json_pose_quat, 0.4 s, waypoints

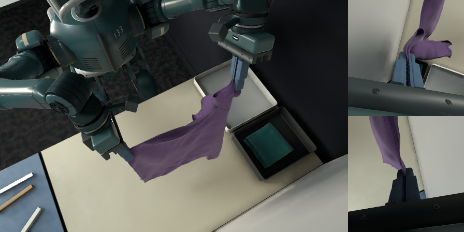R 554 -78 1233, 42 17 -89, 91 -4 42, 3. L 551 208 1316, 42 -25 -87, -90 -4 -43, 3. Base. Camera 747 -44 1807, -36 17 -92, 47 88 -2
{"right": {"position": [0.554, -0.078, 1.233], "rotation": [0.091, 0.690, 0.686, 0.213], "gripper": 0.003}, "left": {"position": [0.551, 0.208, 1.316], "rotation": [0.064, -0.679, 0.689, -0.245], "gripper": 0.003}, "base": [0.000, 0.000, 0.000]}

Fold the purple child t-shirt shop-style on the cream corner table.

{"right": {"rotation": [0.092, 0.690, 0.686, 0.214], "gripper": 0.000}, "left": {"gripper": 0.000}}
